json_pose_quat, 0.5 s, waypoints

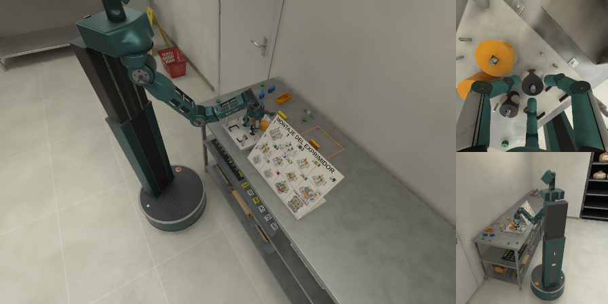R 477 331 89, 2 -1 -100, -36 -93 0, 47, tips 0 -32 152, 28 16 152, -27 16 152. Base. Camera 757 -549 1005, -27 55 -79, 88 48 3
{"arm": {"position": [0.477, 0.331, 0.089], "rotation": [0.002, 0.983, -0.182, 0.012], "gripper": 0.047, "thumb": [0.000, -0.032, 0.152], "index": [0.028, 0.016, 0.152], "middle": [-0.027, 0.016, 0.152]}, "base": [0.000, 0.000, 0.000]}

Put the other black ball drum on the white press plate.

{"arm": {"position": [0.497, 0.350, 0.117], "rotation": [0.054, 0.971, 0.085, 0.215], "gripper": 0.046, "thumb": [0.000, -0.031, 0.152], "index": [0.028, 0.015, 0.152], "middle": [-0.027, 0.015, 0.152]}}
